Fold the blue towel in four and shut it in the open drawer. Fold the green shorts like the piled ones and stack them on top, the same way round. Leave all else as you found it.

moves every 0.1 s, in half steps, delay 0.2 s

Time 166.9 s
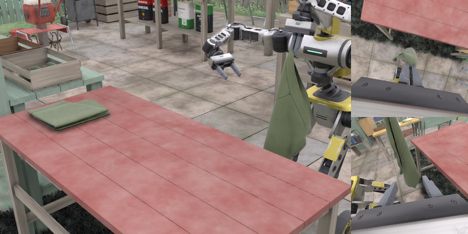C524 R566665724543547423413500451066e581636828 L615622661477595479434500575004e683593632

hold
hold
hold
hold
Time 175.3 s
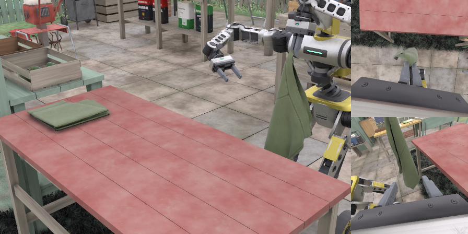C524 R567667723544545422413500450066e580636827 L615623660477595480451507587004e684593632

R505508496499498498500 L502500499496522495500
R505508496 L503500497495522494500
R503510497 L503500497495524494500
R505510496497500500500 L502500499496524495500
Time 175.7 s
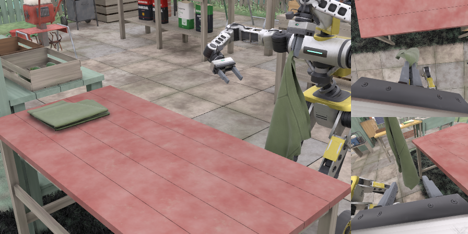C524 R568669723546544422414501450066e580637827 L616623660478596481466511593004e684594631

R505510496 L503500497495524494500
R505510496499498498500 L502500496495526494500e502500499
R505510496499498498500 L500500497495526494500
R505510496499498498500 L503500497495526494500e508496501
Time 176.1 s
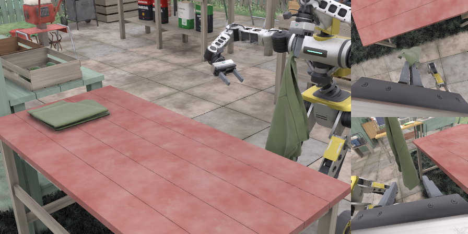C524 R569671722546542422414500449066e579637826 L617623659479596481485516598004e684595630

R506510498499500498500 L503502497495528494500e513490503
R506510498496500498500 L503500497495528494500
R505510496 L503500497495530494500
R505512496499498498500 L502502496495530494500
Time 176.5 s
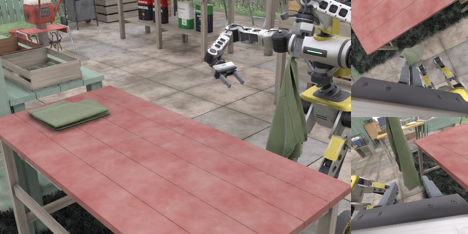C524 R570673721547541422414501449066e579637826 L617624659480596482506520598004e685594631

R506512495499498498500 L502502496495530494500
R506512495 L503500497495530494500
R505512496497500500500 L503500497495530494500
R505512496496498498500 L503500497495530494500e504500499
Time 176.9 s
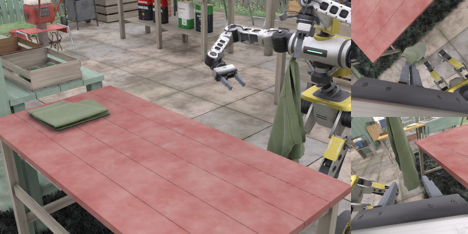C524 R571676720549539422415501448066e578638825 L617625658480597483529522593004e685596629

R506512495 L503500497495532494500e510492502
R507512497499498498500 L503500497495532494500e511490504
R506512498 L503500497495532494500
R505512496499500498500 L502500496495532494500
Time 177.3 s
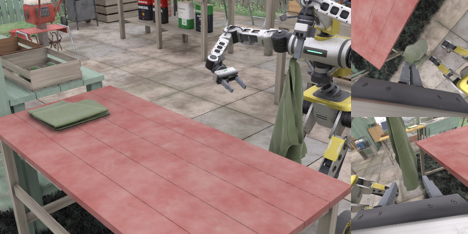C524 R573679719550537421415501447066e577639824 L618625657481597484551524582004e686595629

R506512495497500497500 L503502495495532494500
R506512495496498498500 L505502496494534492500
R505512496 L503500497494534492500e502500499
R505512496499498498500 L502500499495532494500e508492504
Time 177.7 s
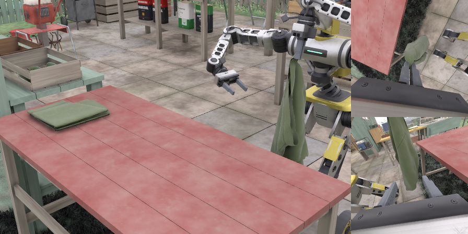C524 R574681718551535421416501446066e576640823 L619625656482597485571524566004e686597628

R506512495 L503500497495532494500e513490503
R506512495497498500500 L505500496495534494500
R507512497 L502500496495534494500
R507514497499500498500 L502502496495534494500
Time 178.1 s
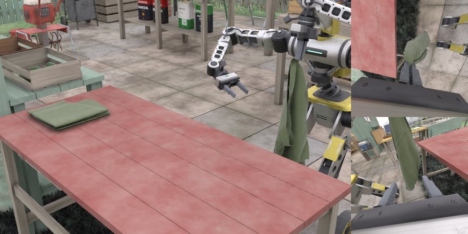C524 R575684717552533421417501445066e575641821 L619626656483597485586522545004e687595629

R506512495497500497500 L503502497495534494500
R505512496 L503502497498532494500e503504497
R503508497499498498500 L502500499499518496500
L502498499499506498500
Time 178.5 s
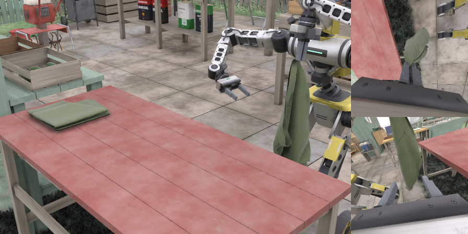C524 R576687716553531421417501444066e574642820 L620627655484598486596519521004e687597628

hold
hold
L501498502500502500500
R502506499 L502498499499514498500
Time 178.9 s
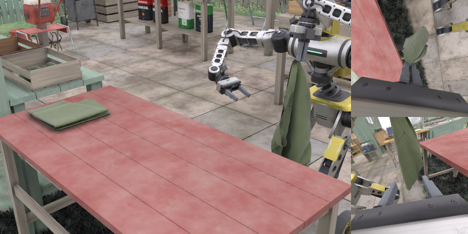C524 R577687716554530421417501444066e574642820 L620627654484598486597518515004e687597628

R503510497497500500500 L503500497496526495500e506498501
R505512496 L503502497496532495500e511490504
R507512497497500500500 L503500497496534495500
R507512497 L502500496495534494500
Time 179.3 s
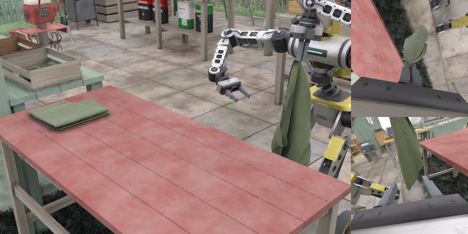C524 R577689715554529421417500444066e573643819 L620627654484598486599516502004e688597628

R506512495499498498500 L502502496497532493500
R503512495497498497500 L503500497498532494500
R505512496 L503500497496532495500e503502497
R507512497497498500500 L503500497496530495500e507492502
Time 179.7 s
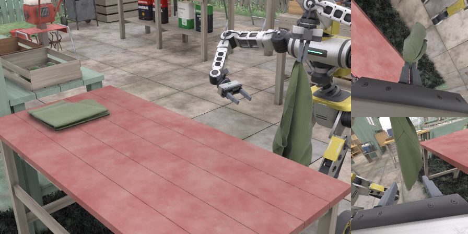C524 R579692714555528421418500443066e573646818 L621627653485598488597511477004e688598627

R506510495497498500500 L503500497496530495500e511490504
R505512496499500498500 L502500496496530495500
R505512496499500498500 L503500497496530495500
R505512496497498500500 L503500497496530495500
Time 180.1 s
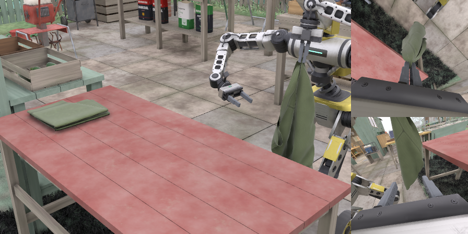C524 R580694713556526421418500442066e572648817 L622628653486598488589507454004e689597627

R505510496496498498500 L505502496498530494500
R505510496 L503502497498528494500e502502499
R506510498 L502500496497528497500
R506510498499498498500 L503498497497528497500
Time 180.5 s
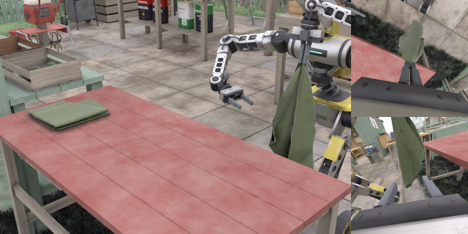C524 R581697713557523421419500441066e572651816 L622628652487599489576503435004e689599626

R506510495 L503500497496526495500e504496502
R505510496499500498500 L502502499496526495500e509488505
R504510499497500500500 L502500499497526497500
R505510496 L503500497499524496500
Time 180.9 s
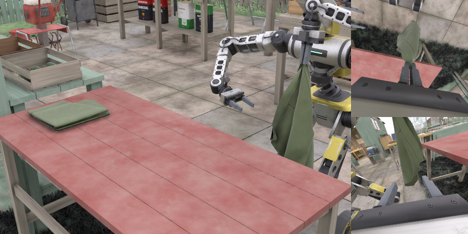C524 R582699712558522422420500441066e572653815 L623629651488599489562499421004e690598626

R503510495499498498500 L502500496499524496500
R503508497 L502500499497522497500
R504508499499500498500 L502500499497522497500
R505508496 L502500499497522497500e503498500
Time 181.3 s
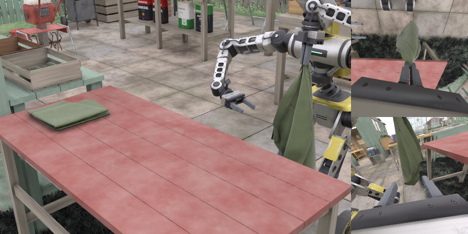C524 R583701711559520422420500440066e572656814 L623629650488599490546497411004e690599626

R505508496499498498500 L503500497499520498500
R503506497e504516499 L503500497499518498500
R503506497e506514501 L502500499497518497500
R504506499497500500500e504512499 L502498499499518496500
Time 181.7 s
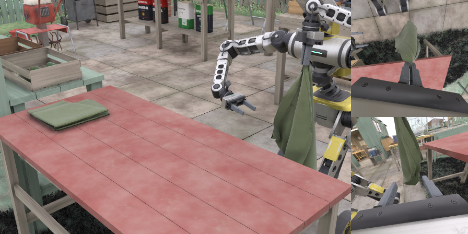C524 R584703710560519422421500439066e572658813 L624629650488599491531495405004e691600625

R503506497e504512499 L502500499500516497500
R503506497499500498500e504514499 L502500499499514498500
R502506499e503510497 L502500499499512498500
Re502506499 L500498500499508498500
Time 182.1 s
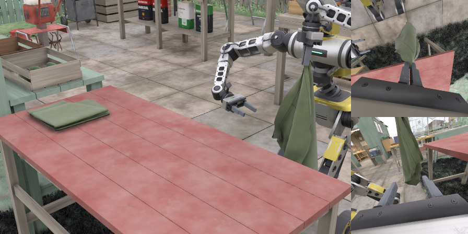C524 R585704710560518422421499439066e573661813 L624630650489599491519494402004e690601625

L500498500
hold
hold
hold
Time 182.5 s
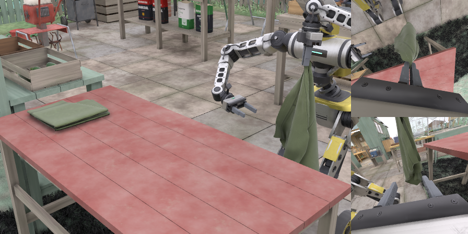C524 R585705710560518422421500439066e573662813 L624630650489599491514493401004e690601625

hold
hold
R499500498
hold
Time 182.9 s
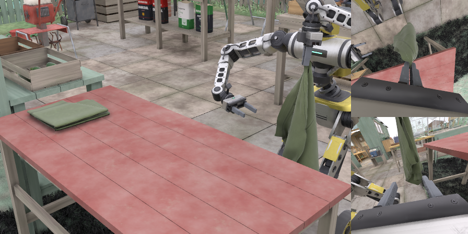C524 R585705710560518422421500439066e573662813 L624630650489599491514493401004e690601625

R500500500
hold
hold
hold
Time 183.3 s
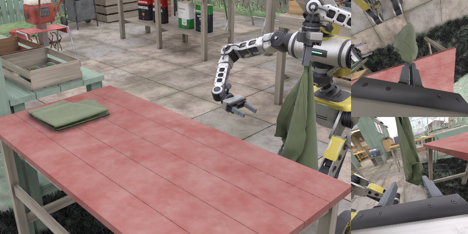C524 R584705710560518422421500439066e573662813 L624630650489599491514493401004e690601625

hold
hold
hold
hold
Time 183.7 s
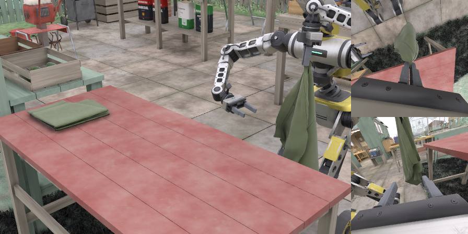C524 R585705710560518422421500439066e573662813 L624630650489599491514493401004e690601625

hold
hold
hold
hold
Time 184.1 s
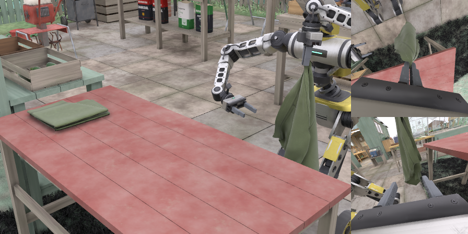C524 R585705710560518422421500439066e573662813 L624630650489599491514493401004e690601625

hold
hold
hold
hold
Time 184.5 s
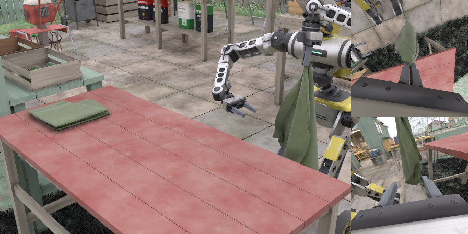C524 R585705710560518422421500439066e573662813 L624630650489599491514493401004e690601625

hold
hold
hold
hold
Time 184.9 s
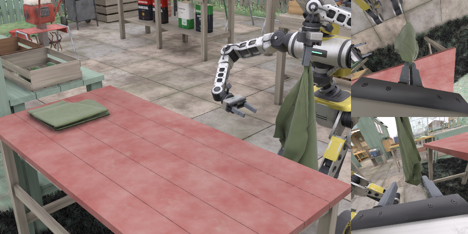C524 R585705710560518422421500439066e573662813 L624630650489599491514493401004e690601625

hold
hold
hold
hold
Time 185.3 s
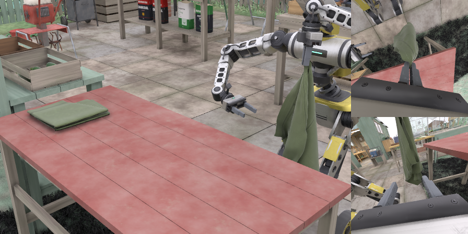C524 R585705710560518422421500439066e573662813 L624630650489599491514493401004e690601625

hold
hold
hold
hold
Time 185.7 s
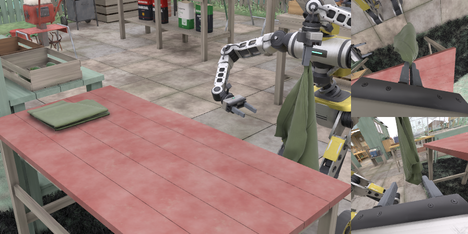C524 R585705710560518422421500439066e573662813 L624630650489599491514493401004e690601625

hold
hold
hold
hold
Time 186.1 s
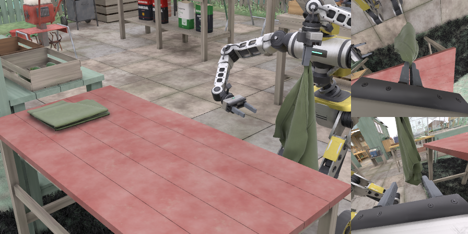C524 R585705710560518422421500439066e573662813 L624630650489599491514493401004e690601625

hold
hold
hold
hold
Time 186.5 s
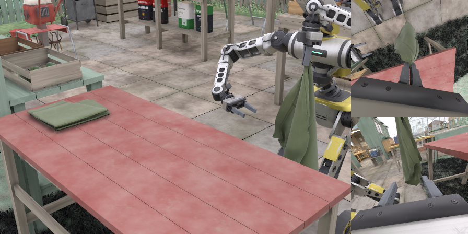C524 R585705710560518422421500439066e573662813 L624630650489599491514493401004e690601625

hold
hold
hold
hold
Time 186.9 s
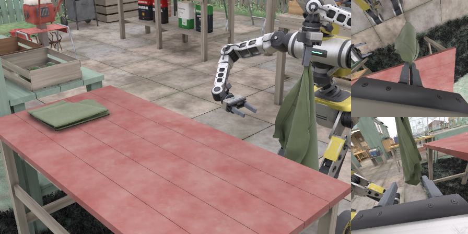C524 R585705710560518422421500439066e573662813 L624630650489599491514493401004e690601625

hold
hold
hold
hold
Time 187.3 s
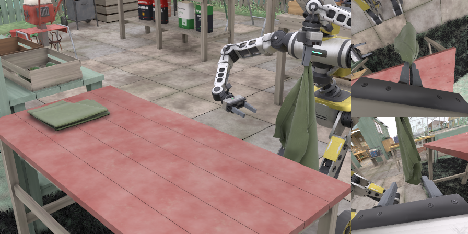C524 R585705710560518422421500439066e573662813 L624630650489599491514493401004e690601625

hold
hold
hold
hold
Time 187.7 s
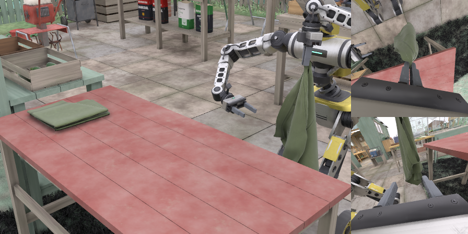C524 R585705710560518422421500439066e573662813 L624630650489599491514493401004e690601625

hold
R500500500500498500500
R503500497500496500500 L501500502500502500500
R506500495500496500500 L503500503500504500500
R507498492501494502500e501512492 L504498505500506500500
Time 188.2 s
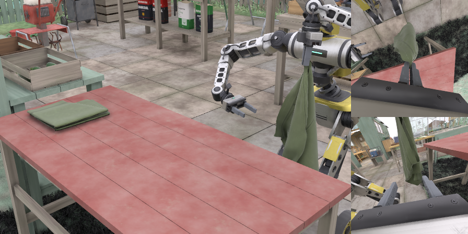C524 R585705709561518422421500438066e573662812 L624630650489599491514493401004e690601625

R508498491501492502500e502516490 L503498507499508498500
R510500490500492500500e500516487 L503498507499508498500
R510500490500492500500e498514488 L503498507499508498500
R510498490501490502500e499516486 L505498506500508500500
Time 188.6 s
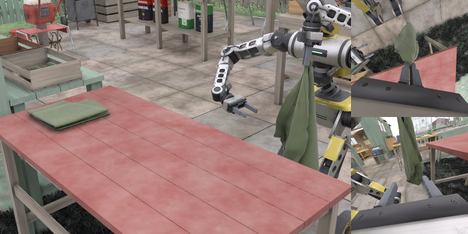C524 R586705708564518426424500435066e573665810 L625630651489599491510492401004e690601625

R508498488501490502497e497516484 L505498506500508500500
R511500488501490502500 L503498507499508498500
R513500487501490502500 L503498507499508498500
R513500487501488502500 L505498509499510498500
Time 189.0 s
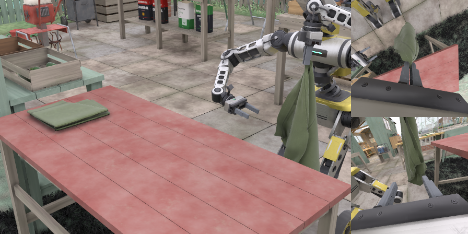C524 R588704705569519431429500429063e572668807 L626630652489599491504492400004e690601625

R511500486501488502500 L506500508499510498500
R511498486500488503500 L505500509499510498500
R513498487500488503500 L505498509500510500500
R513498487501488502500 L505498509500510500500
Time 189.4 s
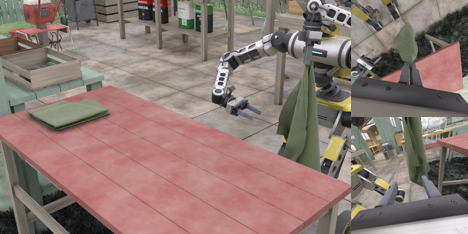C524 R591704702575521437436499423063e571671801 L627630654490599491497491400004e690601625

R511500486501488502500 L505498509499510498500
R511500486501488502500 L505498509499510498500
R513500487501488502500 L505500509499510498500
R513498484501490502500 L506500508499510498500
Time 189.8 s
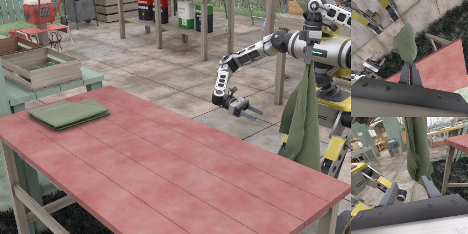C524 R593704699580523445443499418063e570673795 L628630656489599491490490401004e690601625

R511498486501488502500 L506498511499510498500
R511498486501488502500 L506498511499510498500
R513500487501488502500 L505498509499510498500
R511500488501490502500 L505498506500510500500
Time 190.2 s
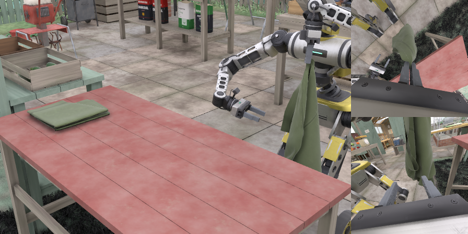C524 R596704696585524452451499413063e568674789 L629630658490599491482490402004e690601625

R511498488501490502497 L505500506500508500500
R510498487501490502500 L503500507499508498500
R510500490501490502500 L503498507499508498500
R508500491501490502500 L503498507499508498500
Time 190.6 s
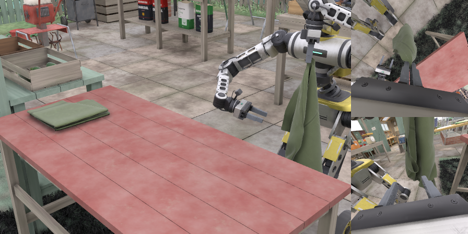C524 R599704693588526460458499409060e568675783 L630630659489599492476489404004e690601625

R510498490501492502500 L505498506499508498500
R510500490501492502500 L503498507500508500500
R507500492498492501500 L503498507500506500500e504494502
R504500492498494501500 L504500505499506498500
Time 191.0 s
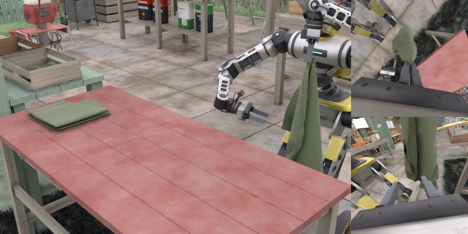C524 R601704691590527466465500406060e567676778 L631630661490599491470489405004e689601625

R505500493501494502500 L504500505
R505500496 L501498502500504500500
hold
L500498500
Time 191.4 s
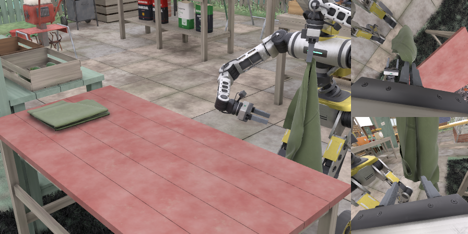C524 R602704689591528471470500405060e567676775 L631630662490599491467488406004e690601625

hold
hold
hold
hold
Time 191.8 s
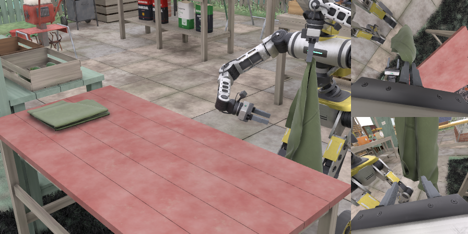C524 R602704689591528471470500405060e567676775 L631630662489599492466488407004e690601625

hold
hold
hold
hold
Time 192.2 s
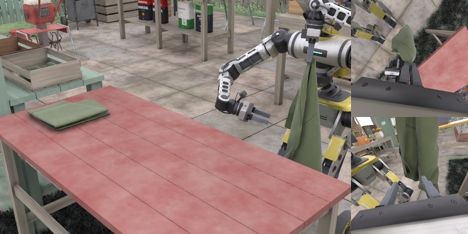C524 R602704689591528471470500405060e567676775 L631630662490599492466488407004e690601625

hold
hold
hold
hold
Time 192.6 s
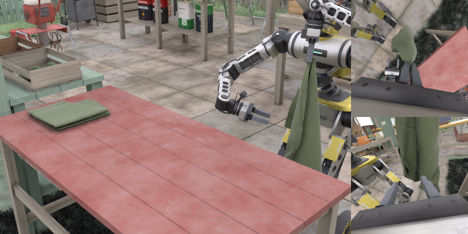C524 R602704689591528471469500405060e567676775 L631630662490599492466488407004e690601625

hold
hold
hold
hold
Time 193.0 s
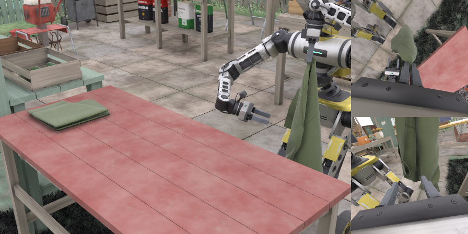C524 R602704689591528471469500405060e567676775 L631630662490599492466488407004e690601625

hold
hold
hold
hold
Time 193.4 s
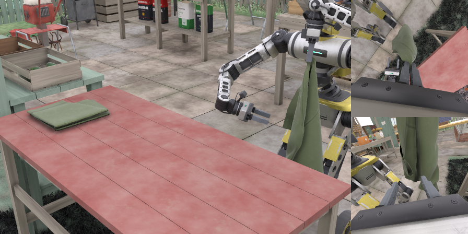C524 R602704689591528471469500405060e567676775 L631630662490599492466488407004e690601625

hold
hold
hold
hold
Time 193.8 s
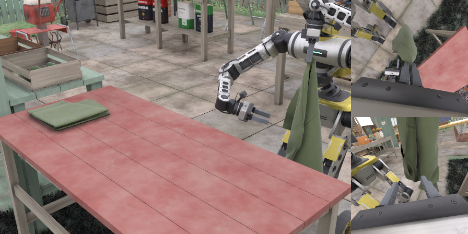C524 R602704689591528471470500405060e567676775 L631630662490599492466488407004e690601625

hold
hold
hold
hold
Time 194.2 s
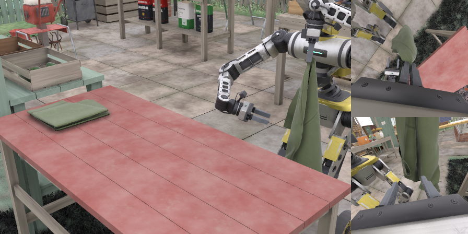C524 R602704689591528471470500405060e567676775 L631630662490599492466488407004e690601625

hold
hold
hold
hold
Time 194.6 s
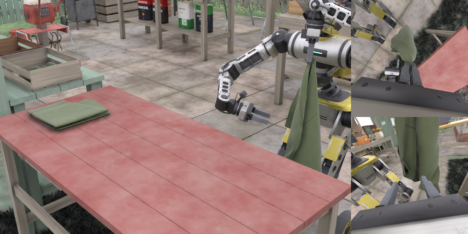C524 R602704689591528471470500405060e567676775 L631630662490599492466488407004e690601625

hold
hold
hold
hold
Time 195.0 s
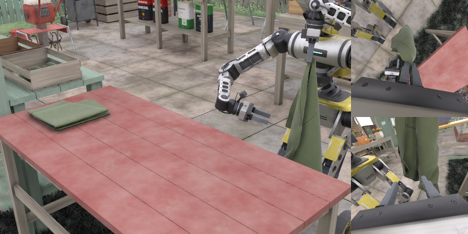C524 R602704689591528471470500405060e567676775 L631630662490599492466488407004e690601625

hold
hold
hold
hold
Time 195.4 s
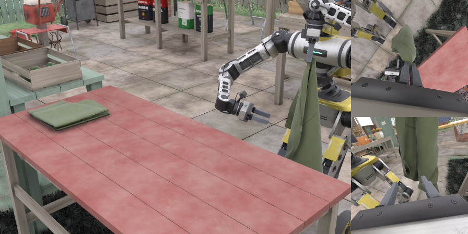C524 R602704689591528471470500405060e567676775 L631630662490599492466488407004e690601625

hold
hold
hold
hold
